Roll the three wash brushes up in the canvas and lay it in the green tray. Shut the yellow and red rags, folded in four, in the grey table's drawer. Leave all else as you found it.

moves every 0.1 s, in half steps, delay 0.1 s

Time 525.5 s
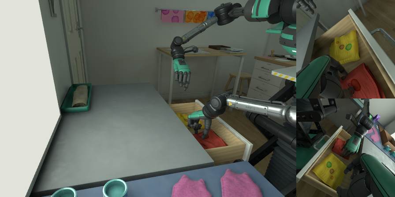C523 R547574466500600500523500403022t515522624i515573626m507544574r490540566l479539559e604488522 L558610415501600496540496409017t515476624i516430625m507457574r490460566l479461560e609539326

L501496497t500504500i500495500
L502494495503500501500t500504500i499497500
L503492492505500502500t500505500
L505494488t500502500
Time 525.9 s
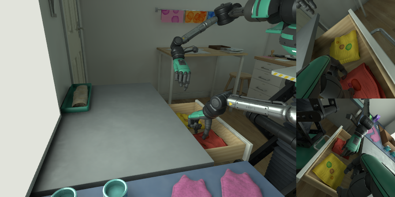C523 R546575466500600500523500403022t515522624i515573626m507544574r490540566l479539559e604488522 L559609414501600497540497409023t515480624i515426625m507457574r490460566l479461560e610539324

L505498488
hold
hold
hold
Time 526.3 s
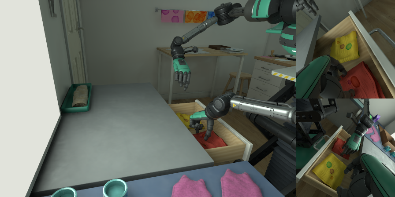C523 R546575466500600500523500403022t515522624i515573626m507544574r490540566l479539559e604488522 L559609412501600498540498409025t515481624i515426625m507457574r490460566l479461560e611539322

hold
L500504500499500498500
L500508500
L500510500
L501508502498500501500
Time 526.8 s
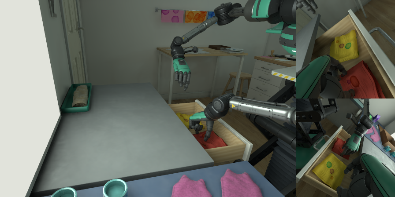C523 R547574466500600500523500403022t515522624i515573626m507544574r490540566l479539559e604488522 L559610412502600498540498409025t515481624i515427625m507457574r490460566l479461560e610539323

L502508499i500499501
Lt500499500
L501506497i500498501
L502504499t500498500
Li500497501
